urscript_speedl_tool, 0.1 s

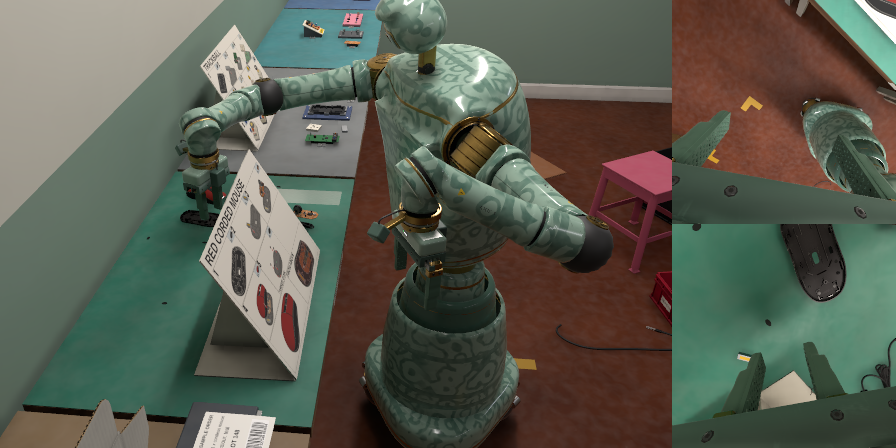R -301 813 1356, 1 100 1, 49 -1 87, 42. L 132 706 928, 0 100 0, -34 0 94, 110. Base. Camera 903, 0 53 85, 100 1 0

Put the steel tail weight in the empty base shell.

speedl(in_tool([-0.104, -0.101, 0.057, -0.01, 0.01, 1.41]), a=5) # right
rq_move(157) # right
speedl(in_tool([0.000, 0.000, 0.000, 0.00, 0.00, 0.00]), a=5) # left
rq_move(0) # left
set_base([0.000, 0.000, 0.00])
